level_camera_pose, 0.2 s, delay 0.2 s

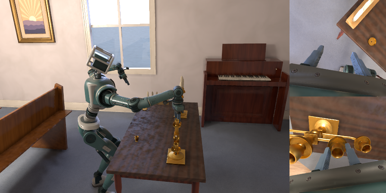R 201 690 1405, 0 100 -1, -19 1 98, 39. L -210 694 2347, 39 91 14, 34 -1 -94, 73. Base. Camera 930, -1 34 94, 100 3 0
R550673601500600499481501598039 L448673837539591514534499406073 B500500500

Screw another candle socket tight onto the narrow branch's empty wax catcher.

R550673601499600500426500567039
